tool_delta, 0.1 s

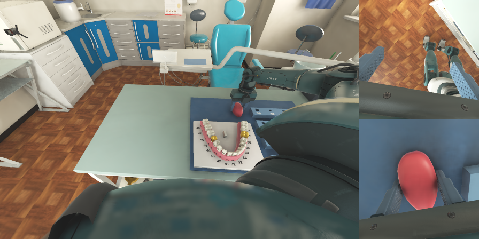R 321 508 537, 1 100 0, 100 -1 0, 54. L -444 64 47, 0 100 0, 86 0 50, 110. Base. Head -30 48. Camera 534, 0 74 67, 100 0 0

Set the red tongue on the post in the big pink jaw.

R500500468500500500496 L500500500 B500500500 E501500
